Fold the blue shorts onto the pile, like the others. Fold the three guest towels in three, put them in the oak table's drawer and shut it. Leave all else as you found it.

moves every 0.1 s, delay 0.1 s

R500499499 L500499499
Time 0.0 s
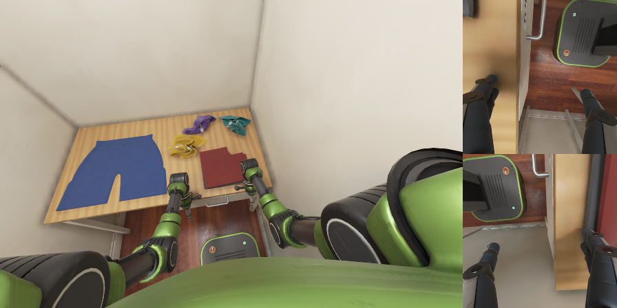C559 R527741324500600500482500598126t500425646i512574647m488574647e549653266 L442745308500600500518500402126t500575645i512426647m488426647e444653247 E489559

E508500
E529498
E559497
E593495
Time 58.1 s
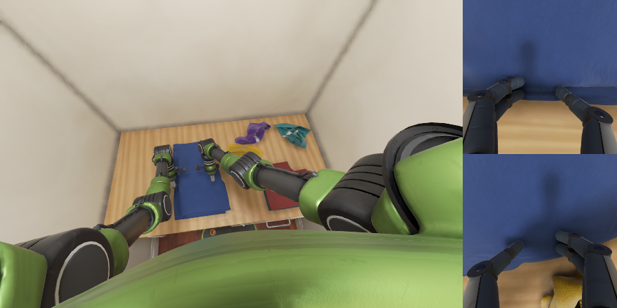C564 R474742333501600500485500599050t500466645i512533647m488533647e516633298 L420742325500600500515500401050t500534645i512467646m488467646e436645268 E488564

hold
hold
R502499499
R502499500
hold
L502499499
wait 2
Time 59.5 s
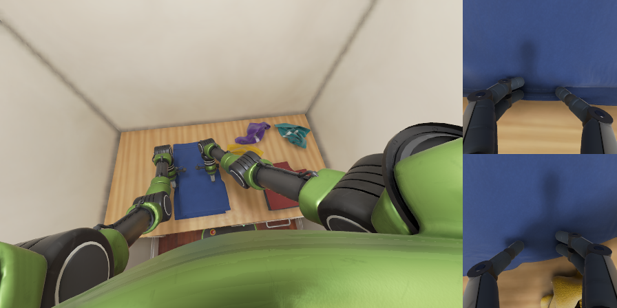C564 R474742334500600500485500599050t500466645i512533647m488533647e516632299 L420742325500600500515500401050t500534645i512467646m488467646e436645269 E488564

R502504498 L501504499
hold
L501502499
Lt500500501
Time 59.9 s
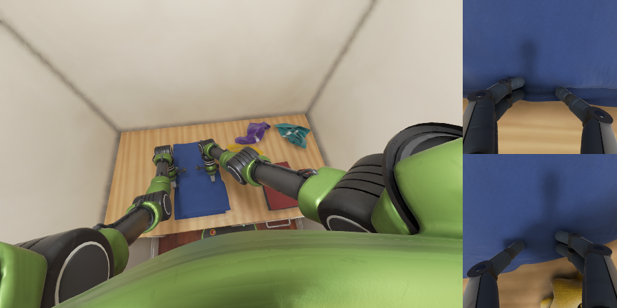C564 R474743334500600500485500599050t500466645i512533646m488533647e514630301 L420743325500600500515500401049t500534645i512467646m488467647e436645269 E488564

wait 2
Lt500501500i500499501
Rt500504500i500496500m500496500 Lt500495500i500503501m500504501
Rt500505500i500495500m500495500 Li500505500m500505500
Rm500495500 L501502498t500494500i500505500m500505500
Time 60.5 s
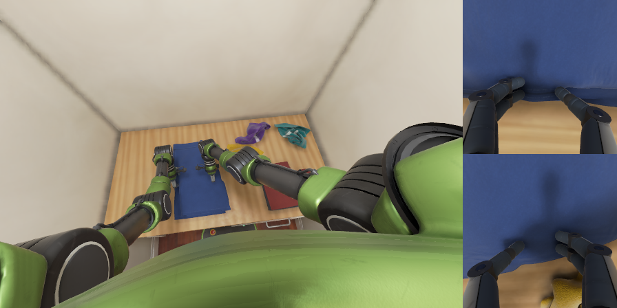C564 R474743334500600501485499599046t500468645i512531646m488531647e513630302 L420743326499600501515501401044t500531646i512469647m488469647e436644270 E488564

Rt500505500i500495500m500495500 Lt500494500i500506500m500505500
Rt500505500i500495500m500495500 Lt500494500i500505500m500505500
Rt500505500m500495500 Lt500494500i500505500m500505500
Rt500505500i500495500m500495500 Lt500494500i500506500m500505500
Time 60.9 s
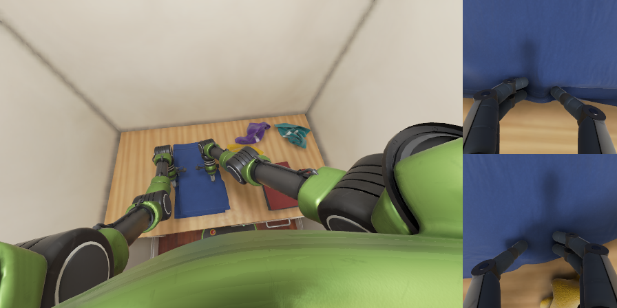C564 R474743334500600501485499599038t500472646i512528646m488527647e513630302 L420743326500600501515501401035t500525646i512474647m488472646e436644269 E488564

Rt500505500m500495500 Lt500494500m500505500
Rt500505500i500496500m500495500 Lt500494499i500506499m500505500
Rt500505500i500496500m500495500 Lt500493499i500506499m500505500
Rt500506500i500496501m500494500 Lt500494499m500505500
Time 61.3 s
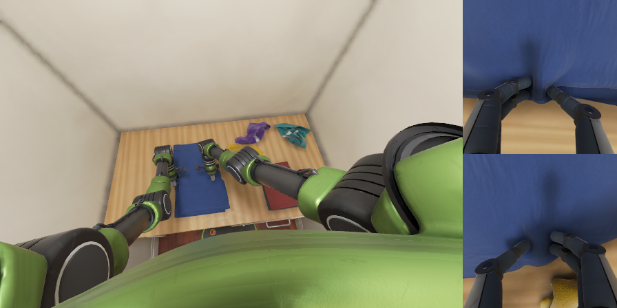C564 R474743334500600501485500599029t500477646i512524646m488522647e513630302 L420743326500600501515501401024t500519646i512479647m488476646e436644270 E488564

Rt500506500i500496501m500494500 Lt500494500i500505500
Rt500506499i500495500m500494499 Lt500495500i500505500m500505500
Rt500506500i500494500m500494500 Lt500495500i500505500
Rt500506500i500494500m500494500 Lt500494500i500505500m500505500
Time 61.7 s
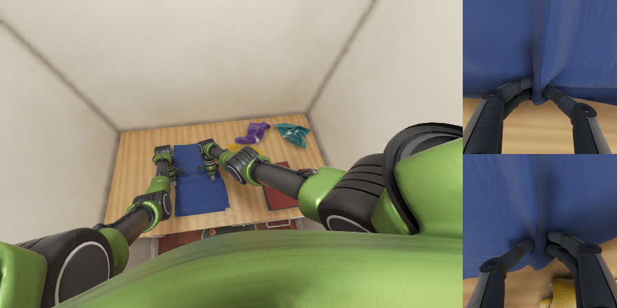C564 R474743334500600501485499599019t500482646i512520647m488516647e513630302 L420743326500600501515501401016t500514646i512483647m488479647e436644270 E488564

Rt500506500i500494500m500494500 Lt500494500i500506500m500505500
Rt500507499i500494499m500493499 Lt500493499m500505500
Rt500507499i500494499m500493499 Lt500498499i500507499m500505500
Rt500502499i500494500m500493499 Li500502499m500506500
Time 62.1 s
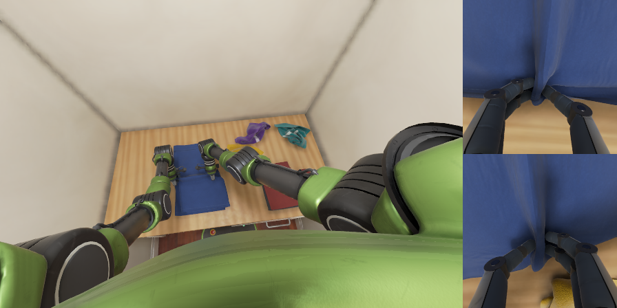C564 R474743334500600500485500599011t500486646i512516647m488513648e513630302 L420743326500600501515501401011t500511647i512484648m488481647e436644270 E488564

Rm500492499 Li500502499m500506500
Ri500494500m500497499 Lm500507499
Ri500493499 Lt500487494i500511496m500509496
Rt500502499i500496499 Lt500476487i500519492m500517492
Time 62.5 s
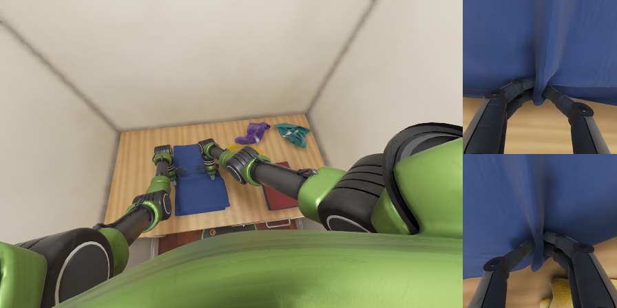C564 R474743334500600501485499599010t500485646i512513648m488511648e513630302 L420743326500600501515501401010t500512646i512485647m488484647e436644270 E488564

Rt500513495i500490496m500487495 Lt500469481i500525488m500524489
Rt500524488i500482491m500479490 Lm500523490
Rt500530482i500476488m500473486 Lt500475484
Rt500527484i500479489 Lt500476485
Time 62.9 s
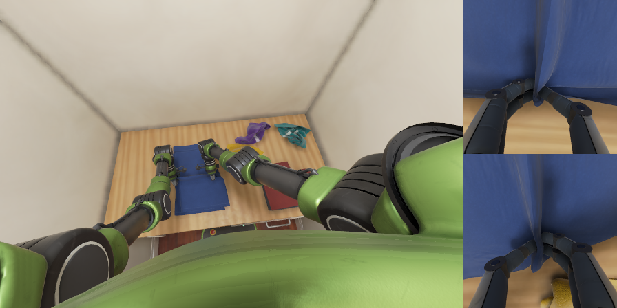C564 R474743334500600500485500599002t500490643i512509645m488510647e513630302 L420743326500600500515500401002t500506643i512487646m488485646e436644270 E488564

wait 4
R502498498 L501499498500500500500
R502495498502500500500 L501496498502500500500
R502489498504500501500 L501490497504500500500
R502482497507500501500 L501483497506500501500
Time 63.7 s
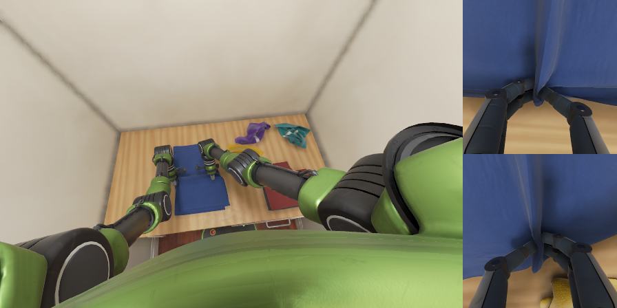C564 R474742334500600501485499599002t500490643i512509645m488509647e515631300 L420742325500600501515501401002t500506643i512487646m488486646e436645268 E488564

R502473497510500502500 L501474497509500502500
R502466496513500502500 L501467497512500502500
R503462496515500502500 L501463497515500502500
R502460496516500503500 L500461497517500502500
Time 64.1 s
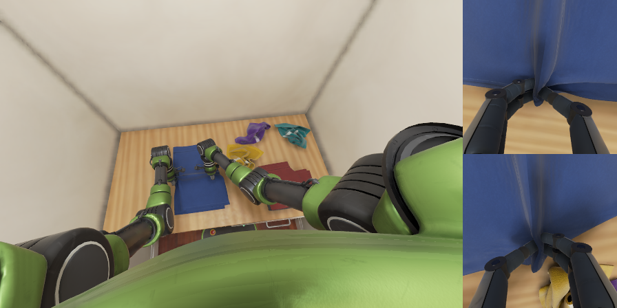C564 R474733333498599514485486598002t500490643i512509645m488509647e527644283 L420733325498599514515514402002t500505643i512487646m488486646e439650255 E488564

R502460497517500503500 L500460497518500503500
R502461498518500503500 L500460498518500503500
R502461498518500503500 L500461498518500503500
R502461499519500503500 L500461498518500503500
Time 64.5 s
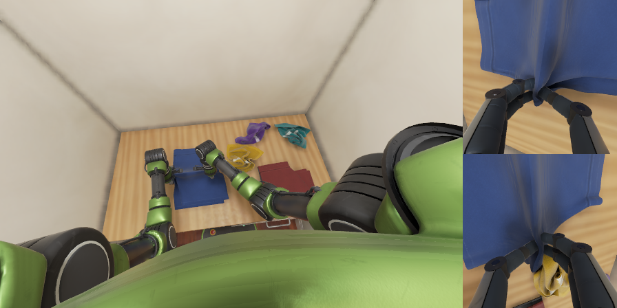C564 R474720334495595532486467593002t500490643i512509645m488509647e536649273 L420720325496594532514533407001t500505642i512487646m488486646e443652241 E488564

R502461499519500503500 L499461498518500503500
R503461499519500503500 L499461499518500503500
R502461499518500503500 L500461499518500503500
R502461499517500502500 L500461499518500503500
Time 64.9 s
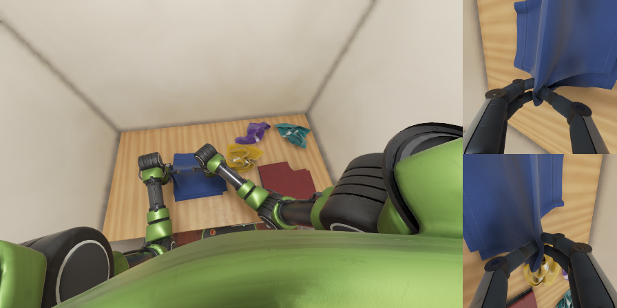C564 R474708334492586551487449585001t500491643i512509645m488510648e542651265 L419708326493586550513551415001t500505642i512487646m488485646e446652230 E488564

R502462500515500502500t500524486 L500461500516500503500
R501462501514500502500 L499462501514500503500
R501462503513500502500 L499462502513500502500
R501462504512500502500 L499462503512499502500
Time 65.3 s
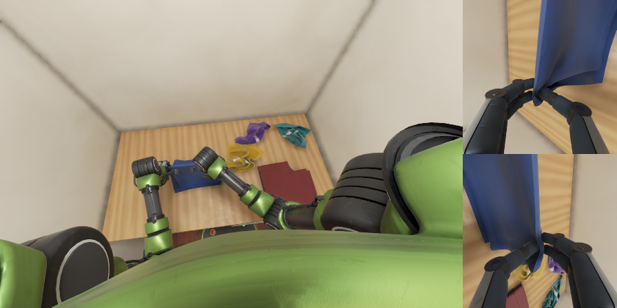C564 R474697335490578562488437577001t500491643i512509646m488510648e545652262 L419697326491578562512563423001t500504642i512487646m488485646e448652224 E488564

R501462505512500502500 L499462505512499502500
R500462506512500501500 L499461506512500502500
R500462507512500501500 L498462507512500502500
R500463507512500501500 L498462507512500502500
